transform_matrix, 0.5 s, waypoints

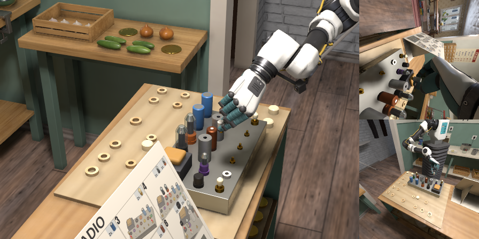R 413 -374 183, 49 -45 -75, 69 72 2, 4, tips 16 34 124, 16 59 126, 7 45 63, -10 43 56, -22 42 51. Base. Camera 1129 448 882, -49 -69 -53, -81 58 0
matrix: -0.532 0.689 0.492 0.413 0.524 0.725 -0.448 -0.374 -0.665 0.019 -0.746 0.183; gripper: 0.004; thumb: 0.016 0.034 0.124; index: 0.016 0.059 0.126; middle: 0.007 0.045 0.063; ring: -0.010 0.043 0.056; little: -0.022 0.042 0.051
base: 0.000 0.000 0.000

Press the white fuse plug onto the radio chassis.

matrix: -0.532 0.689 0.493 0.413 0.524 0.725 -0.447 -0.375 -0.665 0.020 -0.746 0.182; gripper: 0.000; thumb: 0.016 0.044 0.121; index: 0.018 0.049 0.123; ring: -0.010 0.043 0.055
base: -0.020 -0.047 -0.057
